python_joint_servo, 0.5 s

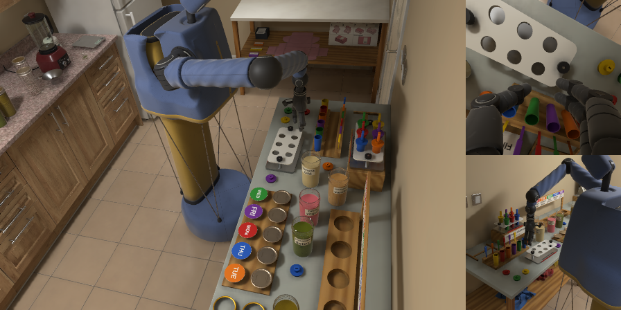R joints 109 13 -113 121 -65 7 71, 566 63 135, -1 0 -100, -57 82 0, 44, tips 0 -34 176, 15 33 178, -15 33 178. Torso joints 697. Base. Camera 1188 -1380 1397, -44 59 -68, 86 50 -11
arm.servo_j([1.903, 0.222, -1.971, 2.107, -1.134, 0.126, 1.236])
arm.gripper.move(0.044)
arm.move_thumb(0.000, -0.034, 0.176)
arm.move_index(0.015, 0.033, 0.178)
arm.move_middle(-0.015, 0.033, 0.178)
torso.move(0.697)
base.move(0.000, 0.000, 0.000)

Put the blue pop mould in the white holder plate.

arm.servo_j([1.937, 0.235, -2.025, 2.005, -1.100, 0.183, 0.741])
arm.gripper.move(0.045)
